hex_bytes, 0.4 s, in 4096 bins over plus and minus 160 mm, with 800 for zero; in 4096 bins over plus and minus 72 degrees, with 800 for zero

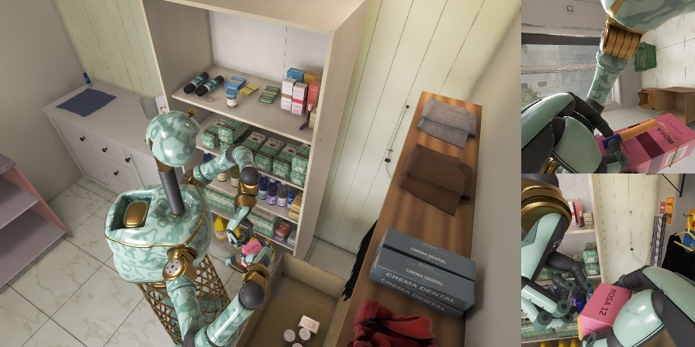R -22 784 448, -45 65 61, 80 0 60, 44, tips 12 11 105, 17 67 105, 3 67 106. L -38 781 464, 41 76 -51, 80 -3 61, 1, tips 17 -28 90, 16 -46 92, 5 -38 52. Camera 2098, 0 72 69, 100 -1 0

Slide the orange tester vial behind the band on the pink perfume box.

8017FA800800800800A278008008008008008008008008008017FC80C800800800FFF800800800800800800800800800
